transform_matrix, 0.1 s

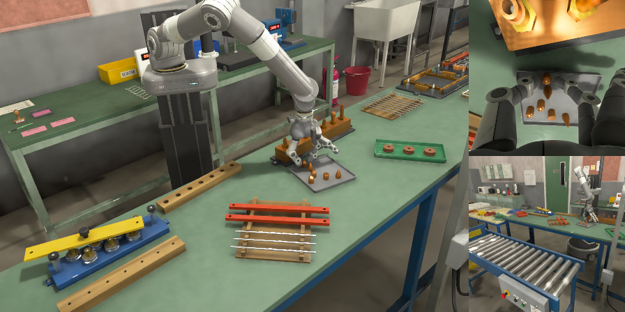R 348 482 37, 0 0 -100, -35 94 0, 24, tips 0 -25 176, 30 122 159, 0 23 178, -30 124 157. Base. Camera 1590 191 801, -87 2 -50, 7 99 -9
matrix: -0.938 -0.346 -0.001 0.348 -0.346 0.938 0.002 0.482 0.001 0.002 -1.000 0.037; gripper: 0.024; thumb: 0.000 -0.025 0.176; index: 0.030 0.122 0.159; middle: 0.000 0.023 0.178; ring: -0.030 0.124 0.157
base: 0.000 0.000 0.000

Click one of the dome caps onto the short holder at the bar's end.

matrix: -0.938 -0.347 0.000 0.349 -0.347 0.938 0.005 0.482 -0.002 0.004 -1.000 0.029; gripper: 0.016; thumb: 0.000 -0.020 0.176; index: 0.030 0.125 0.157; middle: 0.000 0.018 0.178
